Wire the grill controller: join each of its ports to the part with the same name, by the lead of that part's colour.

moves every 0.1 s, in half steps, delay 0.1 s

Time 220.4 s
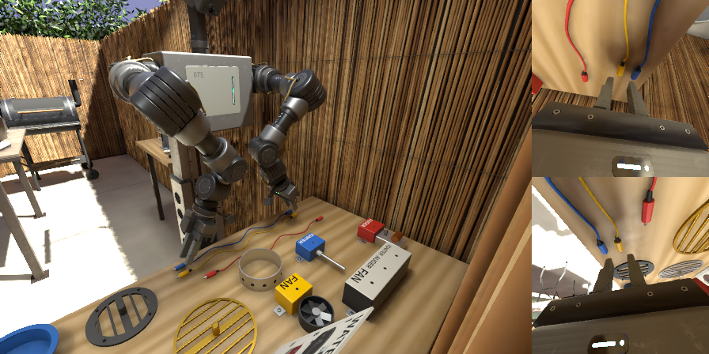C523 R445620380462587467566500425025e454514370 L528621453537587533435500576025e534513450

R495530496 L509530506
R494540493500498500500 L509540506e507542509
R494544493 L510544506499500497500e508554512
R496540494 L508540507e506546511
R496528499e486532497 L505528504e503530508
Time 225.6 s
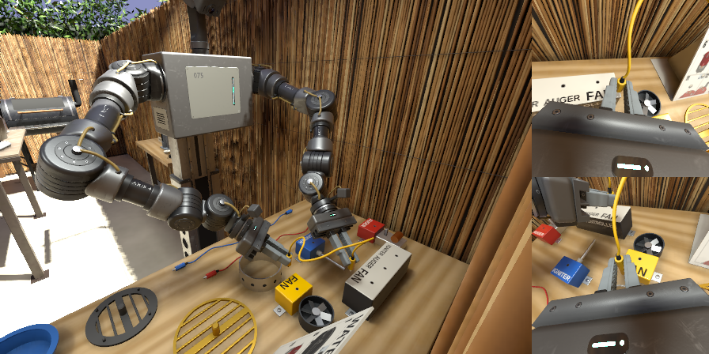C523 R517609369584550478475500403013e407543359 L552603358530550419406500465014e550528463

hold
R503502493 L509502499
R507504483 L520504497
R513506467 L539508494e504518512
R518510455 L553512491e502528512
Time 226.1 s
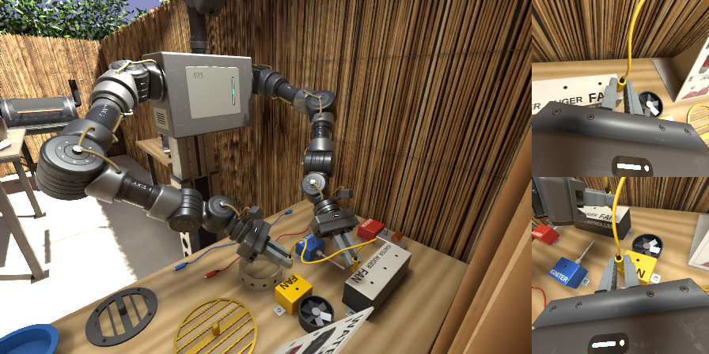C523 R518610367584550478475500403013e408543359 L554603357530550419406500465014e550529463

R521516453 L557518493
R518520462 L548522493
R510522476 L527524496
R502524490 L509526499
R498524499 L500526500500500500500
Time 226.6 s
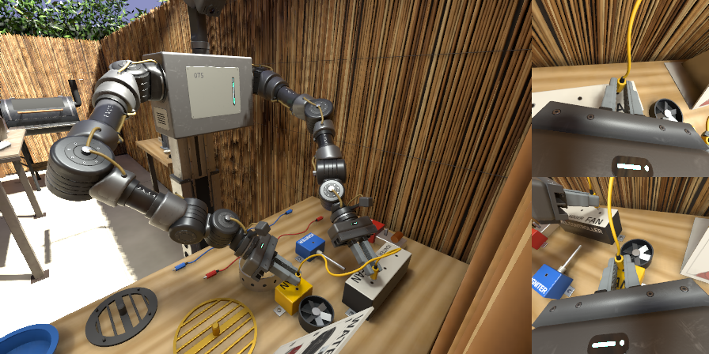C523 R521614357584550478475500403013e411544360 L565608356530550419406500465014e549536464

R499522502 L499526502
R499522502 L499526502
R500528500 L499532502
R500530500 L500536500
R500532500 L500538500
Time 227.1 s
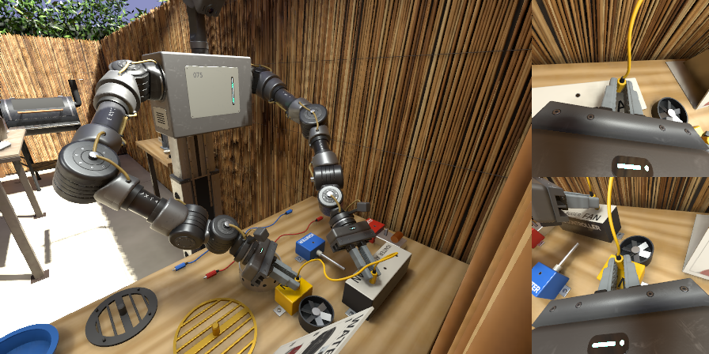C523 R521617357585548477475499403013e412547361 L565612356531548418406500465014e545541464

R500526500 L500532500
hold
hold
hold
R500518500e505492498 L500524500
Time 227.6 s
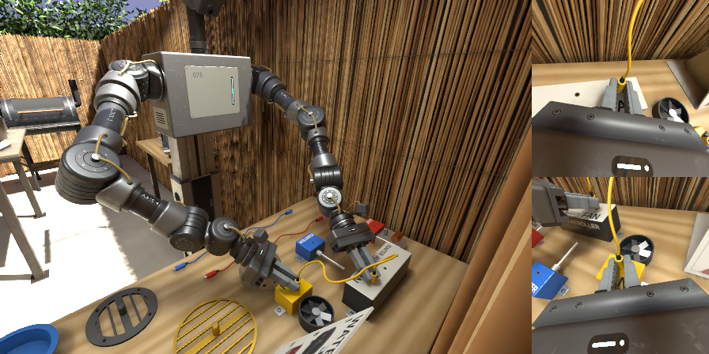C523 R521618357585548477474500403013e412548362 L565612356531547418406500465014e544542464

R500510500 L500514500
R500502500 L499506502
R500496500 L499498502
R500494500 L499496502
hold
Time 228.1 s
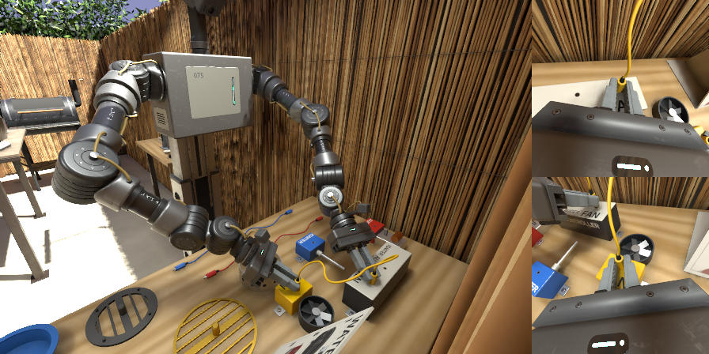C523 R521618357584551478475500403013e412546361 L565612356530550419406500465014e546540464

hold
R499498502
hold
hold
R499498502500500500500 L499496502
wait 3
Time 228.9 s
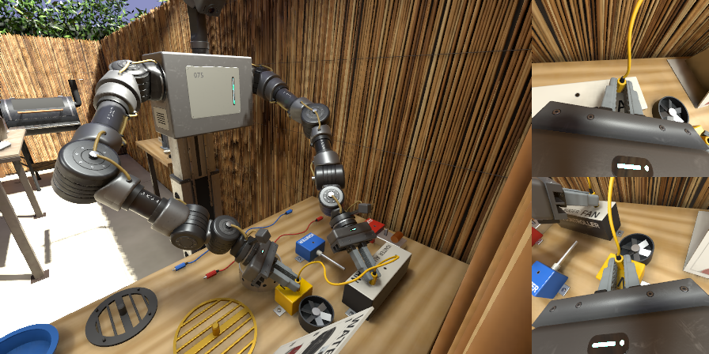C523 R521618357583551478475500403013e412546361 L565612356530551419406500465014e546539464

hold
R499498502500500500512 L499496502500500500511
hold
hold
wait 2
R496494500 L499498504
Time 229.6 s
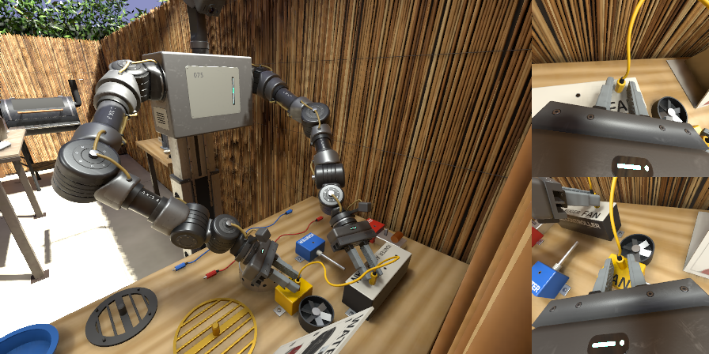C523 R521618358583551478475500403025e413546361 L565611356530550419406500465025e546539464

R491480501501500498500 L499490508
R481458503 L495474517
R471438508498500499500 L488460530
R458430513495500507500 L482454545507502494500
R448436518490498515500 L475458561517504490500
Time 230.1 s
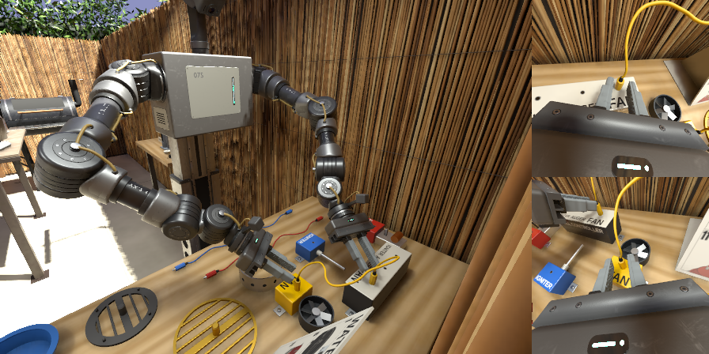C523 R517609358583550478475499403025e407541358 L564606360530551419406501465025e552534466

R437456522482496527500 L469472578529506482500
R427480526477492540500 L464488593542508476500
R419498530473490550500e511430483 L457502608552512472500e509438495
R412508531473488556500 L455508616560516470500e492442482
R411514533473484560500 L451514621563520472500
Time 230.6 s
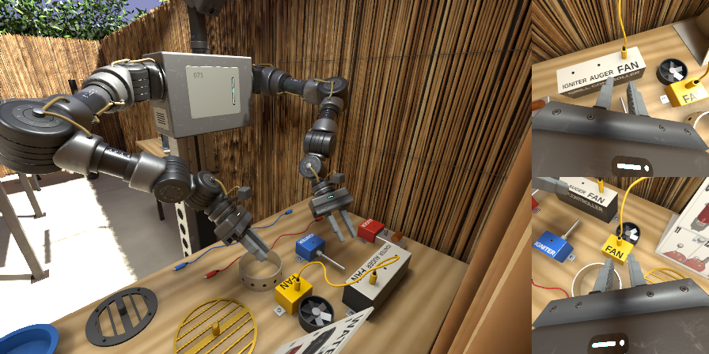C523 R500602365567569472483477404025e401527353 L555602382536567435407528477025e561518470

R409514532475482563500 L453514621566522475500
R407514532478480565500 L452512623567524478500
R406512531481480563500 L454512624568526482500
R406510531485478565500e617450530 L452512625569528485500e457472461
R406510531486478566500e618456539 L452510625569528489500e445468454
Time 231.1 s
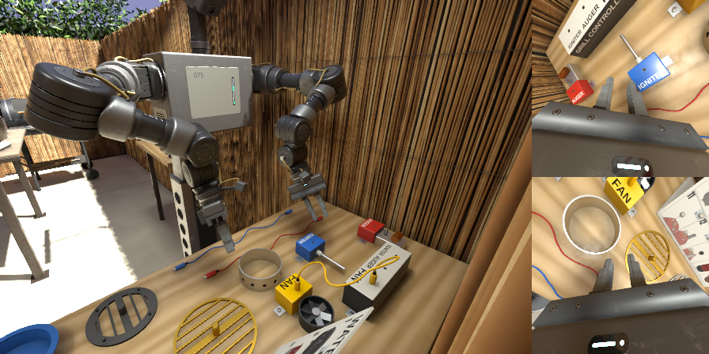C523 R477605374531589466517460410025e420512354 L544605412541586468414548518025e555509464

R406508531490478567500e619454548 L449508626569528494500e441460454
R405506533495478567500e606460552 L451508627570528498500e439460458
R407506533499476566500e594468551 L449508626568530502500e449480466
R406508535504476564500e574492545 L450508624566530507500e462500476
R416514533506480559500e557512536 L453514611558526511500
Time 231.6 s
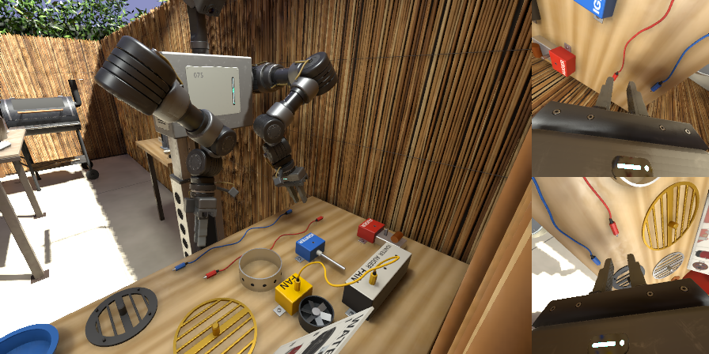C523 R455607382489593464553475419025e446503364 L532607442542591508426529561025e543501454

R428526529508484551500 L460526594552520510500
R451540521507490535500 L471542566537514509500
R470554511506494522500 L482556540524508505500
R483554504504496512500 L490554520512504503500
R493542501 L494542509506502502500
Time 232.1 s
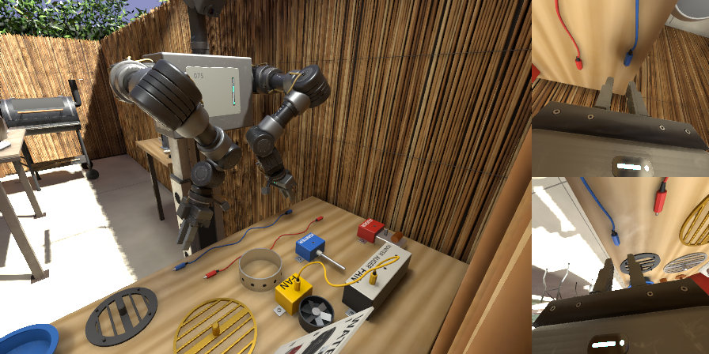C523 R441616387463587467566499425025e455511370 L525616460539587531435501576025e538510451

R499524502 L499524504
hold
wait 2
R500500500
hold
L500500500
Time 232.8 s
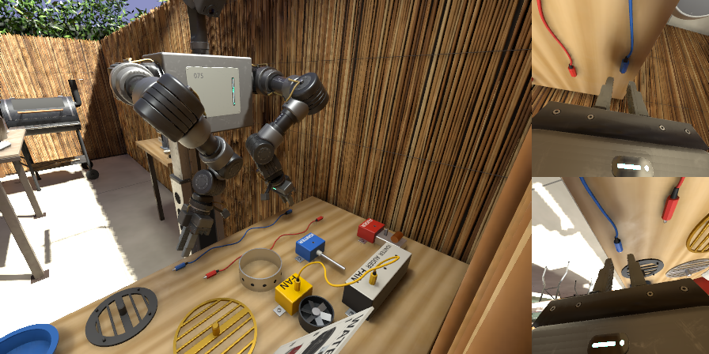C523 R441620387463587467566500425025e455517371 L525620461538587532436500577025e536515451

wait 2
R495518496 L499520502500496500500
R490536494498500499500 L498540506498494499500
R488548493 L498550506
R491548494 L500548504500498500500
R495538496 L501536503
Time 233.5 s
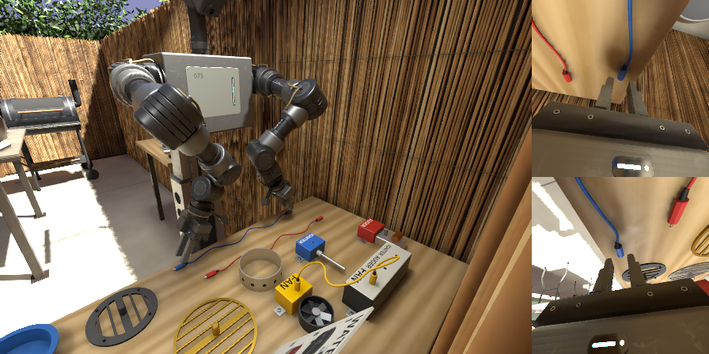C523 R439626386463587466566500425025e454522371 L525626461538587533434500575025e536521452

R498524499 L503526503
R500510500
hold
L500500500
R500500500500500500475 L500500500500500500475
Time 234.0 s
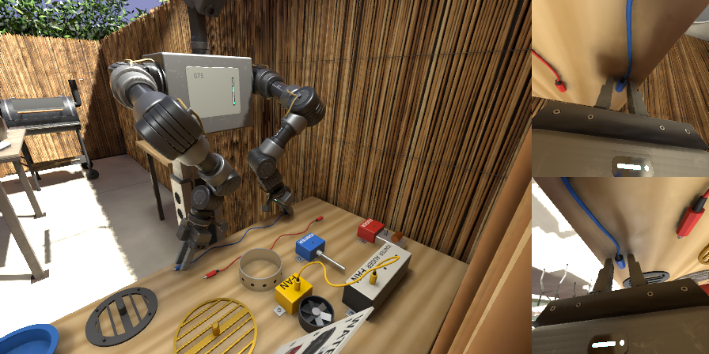C523 R439631386463587466566499425025e453526371 L525632462537587533433500575025e535525452

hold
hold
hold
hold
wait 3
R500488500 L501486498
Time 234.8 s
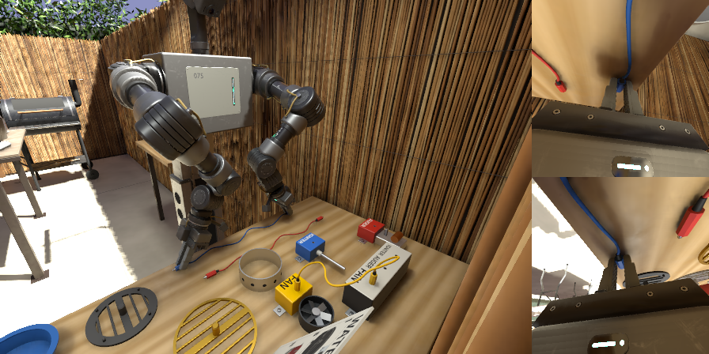C523 R439632386463587466566500425013e453526371 L525632462537587533433500575014e535525452

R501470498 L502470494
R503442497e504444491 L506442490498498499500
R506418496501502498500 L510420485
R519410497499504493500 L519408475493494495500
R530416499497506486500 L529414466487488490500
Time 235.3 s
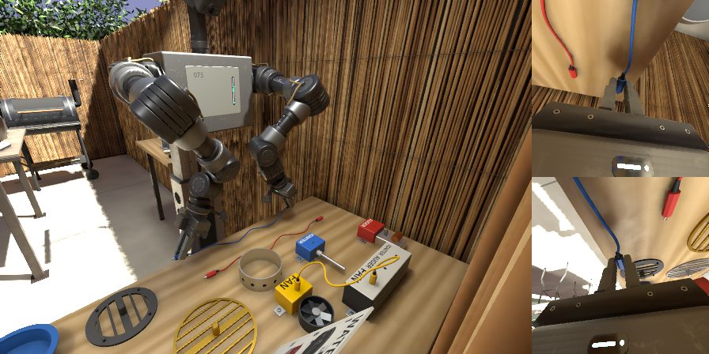C523 R440619385464587467566499425015e454517370 L527619459537587533433501574015e538517452

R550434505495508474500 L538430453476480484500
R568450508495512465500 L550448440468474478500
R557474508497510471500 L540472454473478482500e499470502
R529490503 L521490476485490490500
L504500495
